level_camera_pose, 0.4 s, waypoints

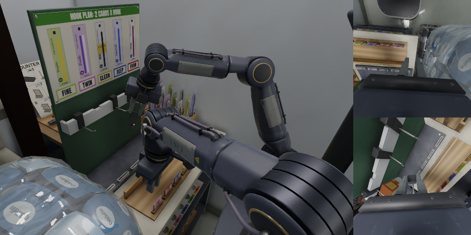R -115 408 672, -32 93 18, 95 31 10, 23. L -29 499 420, -8 100 4, -50 0 -87, 17. Base. Camera 721, 4 54 84, 100 -8 0
R471602418468593518595531510023 L493625355492600504450500413017 B500500500

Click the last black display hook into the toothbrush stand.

R454590414451583528568516571000
